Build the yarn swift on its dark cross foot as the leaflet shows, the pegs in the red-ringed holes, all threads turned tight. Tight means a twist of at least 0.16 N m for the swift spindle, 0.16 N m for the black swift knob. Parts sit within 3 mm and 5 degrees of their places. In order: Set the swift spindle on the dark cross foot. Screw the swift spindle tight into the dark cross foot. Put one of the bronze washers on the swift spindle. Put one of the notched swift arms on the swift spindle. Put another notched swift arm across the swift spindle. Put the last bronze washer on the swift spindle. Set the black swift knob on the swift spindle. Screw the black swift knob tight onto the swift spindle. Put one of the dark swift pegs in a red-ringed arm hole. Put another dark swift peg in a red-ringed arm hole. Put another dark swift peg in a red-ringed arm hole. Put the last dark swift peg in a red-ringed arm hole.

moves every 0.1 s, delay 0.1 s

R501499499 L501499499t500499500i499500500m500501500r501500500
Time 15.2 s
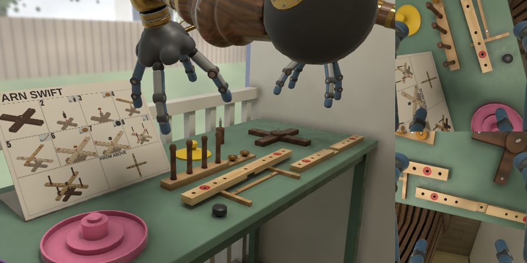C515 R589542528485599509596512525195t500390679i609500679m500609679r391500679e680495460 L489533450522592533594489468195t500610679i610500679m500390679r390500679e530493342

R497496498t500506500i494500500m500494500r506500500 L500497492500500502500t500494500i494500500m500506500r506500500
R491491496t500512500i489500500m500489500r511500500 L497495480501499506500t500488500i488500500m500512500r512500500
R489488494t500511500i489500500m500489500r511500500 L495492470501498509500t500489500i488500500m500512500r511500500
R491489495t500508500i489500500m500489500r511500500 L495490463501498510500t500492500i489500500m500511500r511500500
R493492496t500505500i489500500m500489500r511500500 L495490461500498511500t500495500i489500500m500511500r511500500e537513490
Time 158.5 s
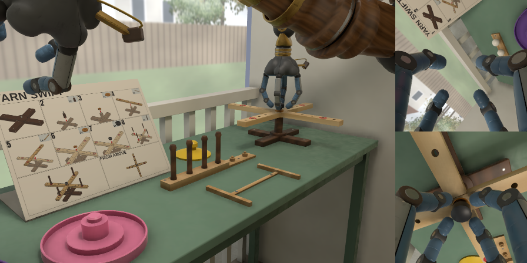C515 R579560581499600500461499408042t500470678i530500679m500531679r470500679e661449530 L434506378436558551554581475070t500545679i545500679m500455679r455500679e573500370

Rt500504501i494500500m500495500r505500500
Rt500504500i494500500m500495500r505500500
Rt500506500i499500500m500495500r505500500
Rt500506500i500500499m500499500r500500499
R500499498t500503498i492500496m500495497r506500497
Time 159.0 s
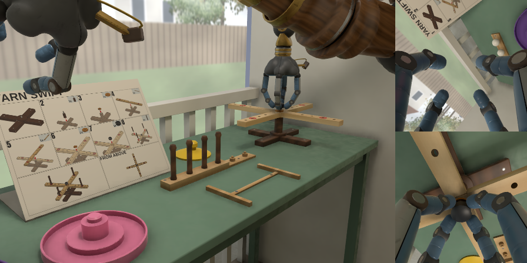C515 R579560581499600500461500408031t500475680i526500680m500526680r475500680e661449530 L434506378436558551554581475070t500545679i545500679m500455679r455500679e573500370

Rt500506495i485500493m500489494r512500494
R500499498500501500500t500508495i484500493m500486493r515500493
R500498498500517500500m500488494
R500498498500538500500t500508496
R500498499500548500500t500509496i485501493m499488494
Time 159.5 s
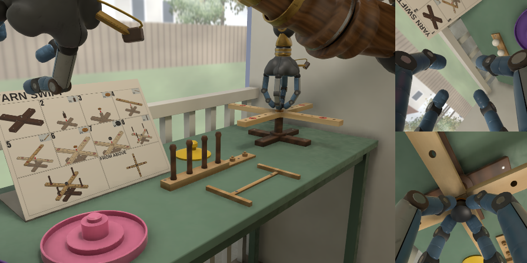C515 R579560581499600500444499417029t500476679i524500679m501524678r476500679e661452527 L434506378436558551554581475070t500545679i545500679m500455679r455500679e573500370

R500498499500550499500t500510495i483501492m499486493r516500492
R500498498500550499500t500511494i481501490m499484492r518500491
R500498499500550500500i480501490m500483491
R500498499500551500500t500511494i481501490r519500490
R500498498500551500500
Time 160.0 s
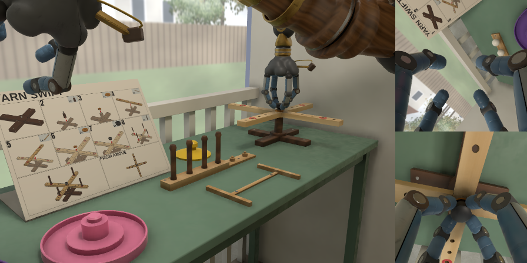C515 R579560581499600499400499498028t500476678i524500679m501524678r476500679e660463520 L434506378436558551554581475070t500545679i545500679m500455679r455500679e573500369

R500498498500550500500
R500498499500550499500
R500498499500550499500
R500498498501550500500e488522482
R500498498501550500500
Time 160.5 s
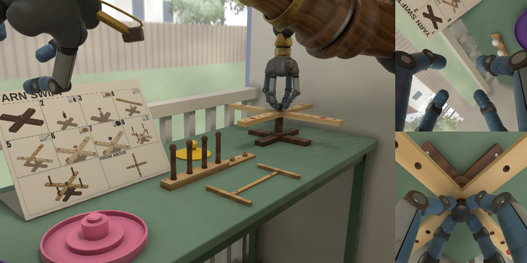C515 R579560581499600499441500581028t500476678i524500679m501524678r476500679e655474510 L434506378436558551554581475070t500545679i545500679m500455679r455500679e573500370

R500498499500550500500
R500498499500550499500
R500498499500550499500
R500498499500550500500i481502490m499483492r518499491
R500498498501550500500
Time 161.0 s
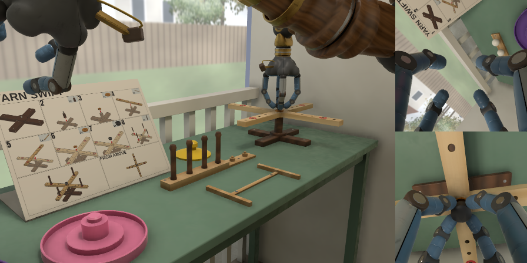C515 R579560581499600499532501595028t500476678i524500679m501524678r476500679e647483502 L434506378436558551554581475070t500545679i545500679m500455679r455500679e573500370

R500498498501550499500e481515485
R500498499500550499500
R500498498500550500500
R500498498500550500500
R500498498500550499500
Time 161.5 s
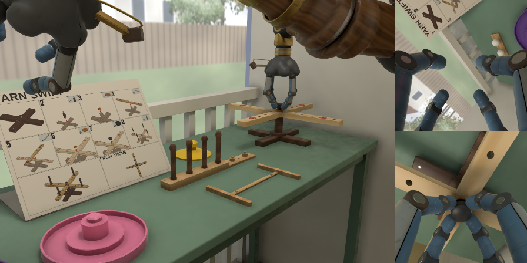C515 R579560581499600499596501528028t500476678i524500679m500524678r476500679e638490495 L434506378436558551554581475070t500545679i545500679m500455679r455500679e573500370

R500498498500550499500e483508491
R500498498501550500500
R500498498501549500500
R500498498500533499500
R500498499500512499500
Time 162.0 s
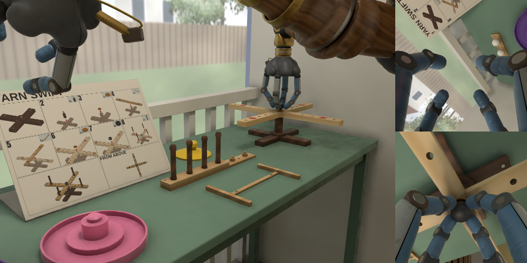C515 R579560581499600500580501440028t500476678i524500679m500524678r476500679e632494490 L434506378436558551554581475070t500545679i545500679m500455679r455500679e573500370

hold
Rt500510495i482501491m499485492r517499491
Rt500508496i486501493m499489494r513499493
hold
Rm500489494r514500493
hold
R500497498
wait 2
Rt500505498i491500496m500493497r508500496
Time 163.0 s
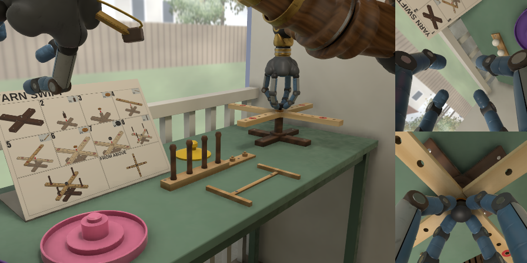C515 R579560581500600500577500437029t500476678i524501679m500524678r476500679e632494491 L434506378436558551554581475070t500545679i545500679m500455679r455500679e573500370

Rt500501500i498500500m500499500r502500500
Rt500499500i501500500m500501500r499500500
Rt500499500i501500500m500501500r499500500
Rt500498499i502500499m500502499r498500499
Rt500498499i502500499m500502499r498500499
Rt500494500i507500499m500506500r494500500
hold
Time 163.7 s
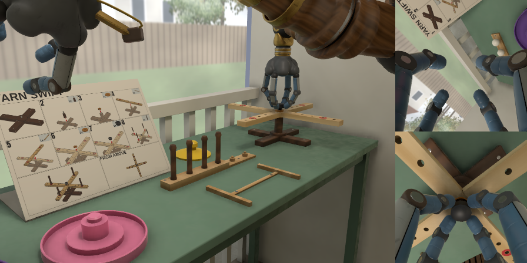C515 R579560581500600500577500437035t500472678i527500679m500527678r473500679e632493491 L434506378436558551554581475070t500545679i545500679m500455679r455500679e573500370

Ri504500500
hold
R501499499500493500500
R501499499500473500500e504497504
R500499499500456500500
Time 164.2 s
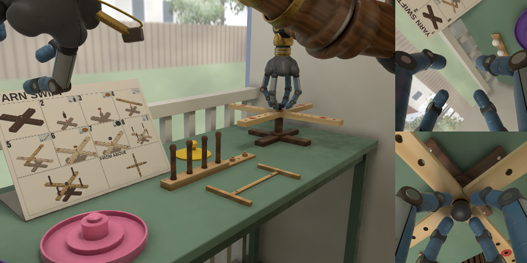C515 R580560581500600500583500445045t500468679i532500679m500532679r468500679e632493491 L434506378436558551554581475070t500545679i545500679m500455679r455500679e573500370

R500499498500450501500
R501498498500450501500
R501498499500450500500e513492510
R501499499500450500500
R500499498500450501500
